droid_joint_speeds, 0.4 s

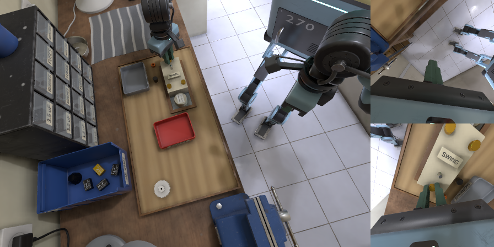R joints 133 76 -109 119 -87 86 129, 413 -381 962, 1 0 -100, 100 7 1, 15. L joints 129 23 -83 105 106 -99 -3, 426 55 1086, 0 0 -100, -100 -4 0, 0. Torso joints 426. Base. Camera 720 6 1532, -22 -28 -93, -61 79 -9

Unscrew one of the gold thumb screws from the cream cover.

[0.00, 0.00, 0.00, 0.00, 0.01, 0.00, -2.14, 0.90, 0.00, 0.00, 0.00, 0.00, 0.00, 0.00, 0.00, 1.00, 0.000, 0.000, 0.000, 0.000]
